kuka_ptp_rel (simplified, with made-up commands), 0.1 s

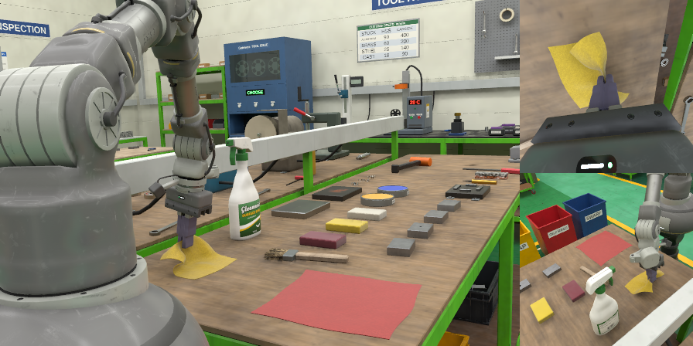R joints -20 56 8 89 6 32 19, 525 276 908, 0 18 -98, 0 98 18, 3. Torso joints 216. Camera -303 -473 1213, 83 54 -14, 54 -84 -5

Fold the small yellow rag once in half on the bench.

PTP_REL {A1 5.18, A2 1.00, A3 4.50, A4 1.24, A5 1.38, A6 -1.58, A7 -4.36}
GRIP(0.0)
